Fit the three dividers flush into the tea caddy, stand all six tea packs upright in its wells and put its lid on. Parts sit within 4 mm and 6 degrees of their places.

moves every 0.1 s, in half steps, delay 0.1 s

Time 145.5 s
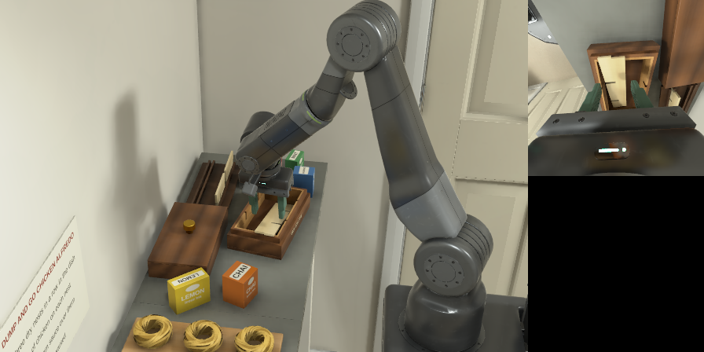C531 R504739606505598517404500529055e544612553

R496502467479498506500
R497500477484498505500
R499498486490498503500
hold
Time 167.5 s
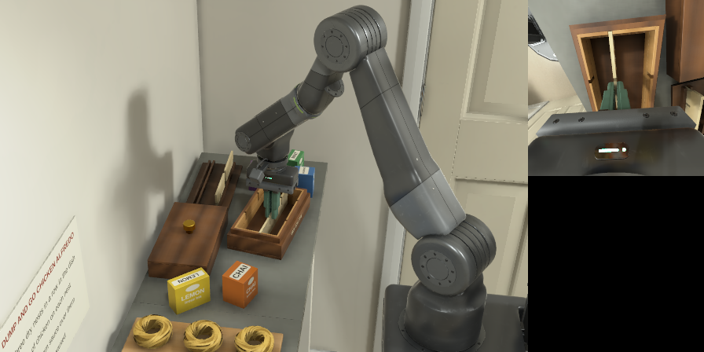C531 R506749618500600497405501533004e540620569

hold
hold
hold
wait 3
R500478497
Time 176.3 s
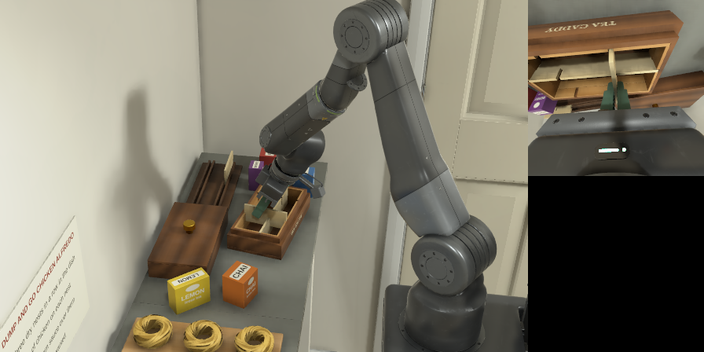C531 R497746616457589515467500405004e548614566

R505500496
R503500495
R502502496
R503502497
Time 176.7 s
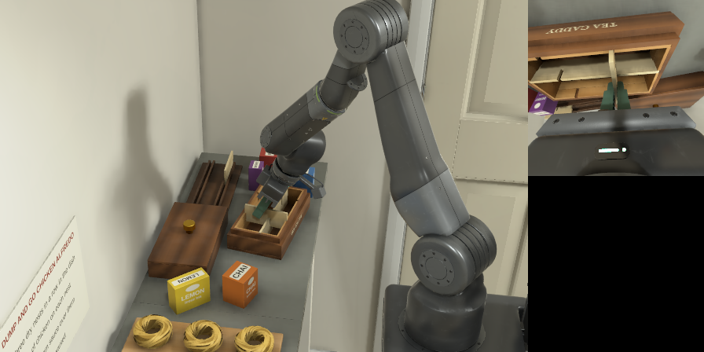C531 R498746616456589515468500405004e548614566

R503502500
R502504499
R500504497500500497500
R500506497
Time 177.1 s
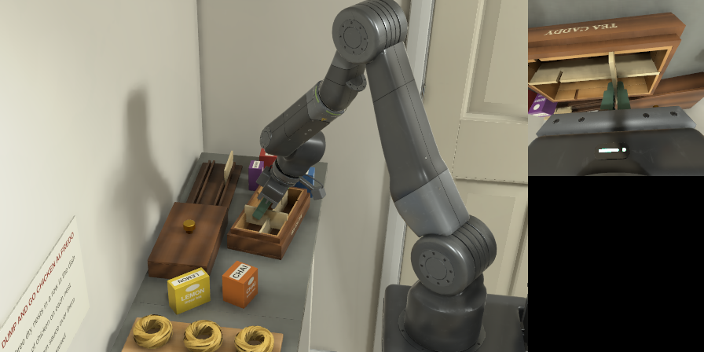C531 R498747616456589515468500405004e547614566

R502508499
R502510499
R502508499
R502508499
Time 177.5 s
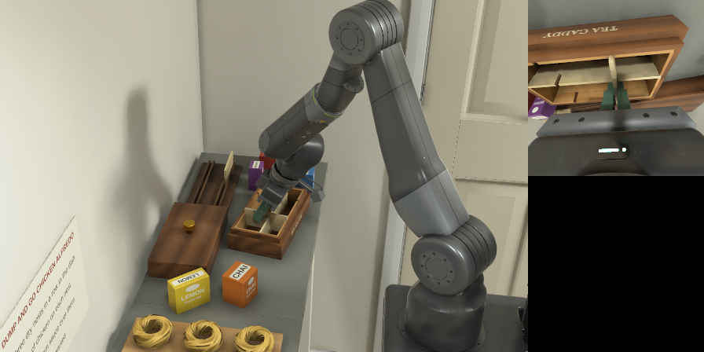C531 R498749616458589515467500405004e546616567

R502508499
R502508499
R500508497
hold
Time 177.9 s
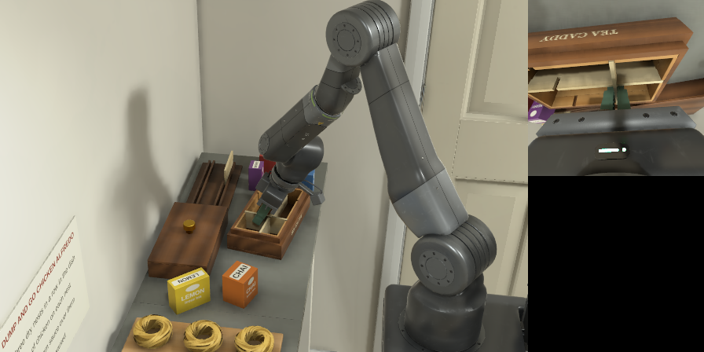C531 R498751616458589515467500405004e545617568

hold
R502502499499500498511
R502500499
R502500499500500500500
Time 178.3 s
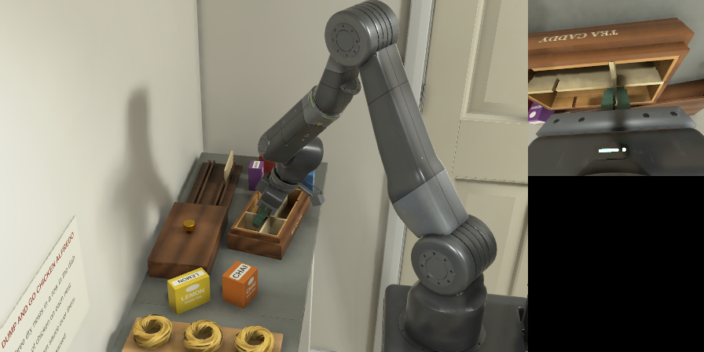C531 R498751616458590515468500405004e545617568

hold
hold
hold
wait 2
R502480496
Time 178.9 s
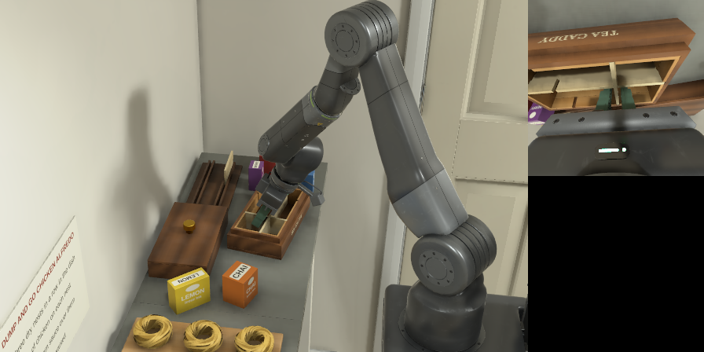C531 R498752616458590515468500405015e544617569

R502460499500498500500
R498438507500492497500
R494426518499482496500
R488436536500464490500
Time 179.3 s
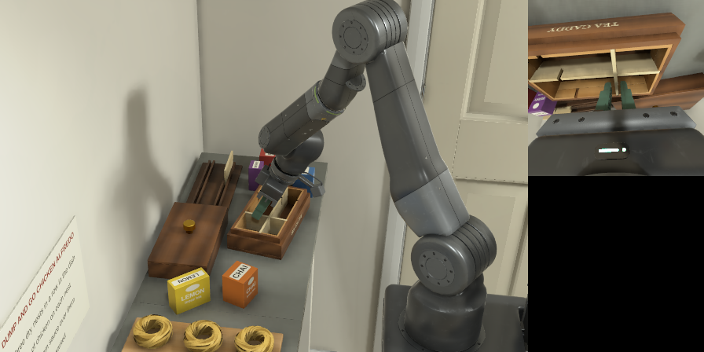C531 R497742618459590513472500404015e550612564

R482458551500450487503
R479482560501444486500
R479492560503444485504
R479498560504444486500
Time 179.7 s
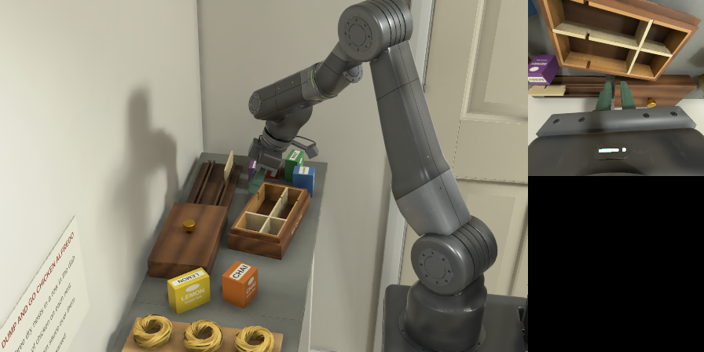C531 R494735627464593501502502400015e549615569

R479498560507444487504
R481500562508444488500
R481500562508444488500
R482500564511444488500
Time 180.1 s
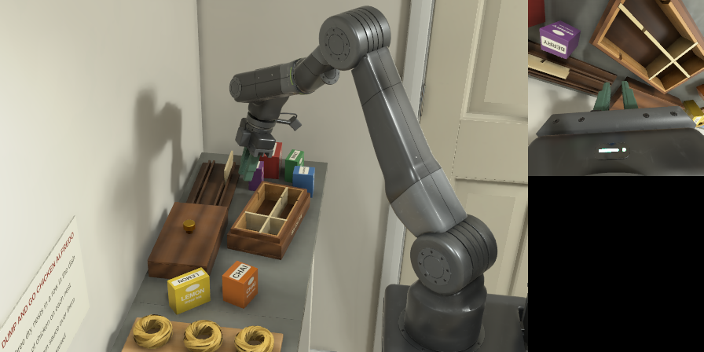C531 R489735641476597492543503410020e542624579

R482498564512444490500
R482498564514444491503
R480500565513444494504
R479502566515446496500
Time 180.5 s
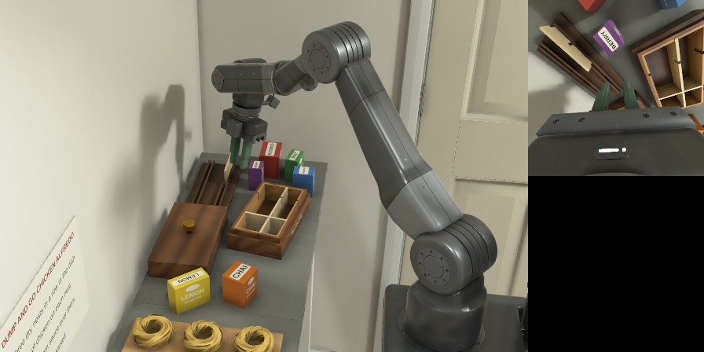C531 R485735655488599492577504436023e535635588

R480504565515446496500
R481510559513450497500
R482516551513456500500
R489524534510470500500
